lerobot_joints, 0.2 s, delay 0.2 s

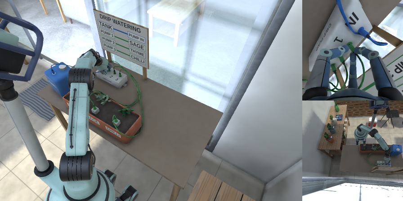R joints -40 49 60 -37 36 51, 614 442 877, 55 12 -83, 81 16 56, 13, tips 0 -20 147, 9 8 147, -10 7 147. Torso joints 192. Base. Camera -136 -432 1855, 53 35 -77, 55 -83 0
{"j1.pos": -39.7, "j2.pos": 48.7, "j3.pos": 60.4, "j4.pos": -36.6, "j5.pos": 36.1, "j6.pos": 50.6, "grip.pos": 9, "thumb_x.pos": 0.0, "thumb_y.pos": -19.7, "thumb_z.pos": 146.8, "index_x.pos": 8.7, "index_y.pos": 7.6, "index_z.pos": 147.3, "middle_x.pos": -9.6, "middle_y.pos": 7.1, "middle_z.pos": 147.4, "t1.pos": 191.6, "forward.pos": 0.0, "left.pos": 0.0, "turn_left.pos": 0.0}

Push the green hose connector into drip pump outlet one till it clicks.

{"j1.pos": -39.6, "j2.pos": 49.8, "j3.pos": 60.2, "j4.pos": -36.9, "j5.pos": 35.7, "j6.pos": 51.0, "grip.pos": 0, "thumb_x.pos": 0.0, "thumb_y.pos": -19.8, "thumb_z.pos": 146.9, "index_x.pos": -2.2, "index_y.pos": -3.2, "index_z.pos": 141.3, "middle_x.pos": 3.6, "middle_y.pos": -0.7, "middle_z.pos": 141.4, "t1.pos": 191.4, "forward.pos": 0.0, "left.pos": -0.1, "turn_left.pos": 0.0}
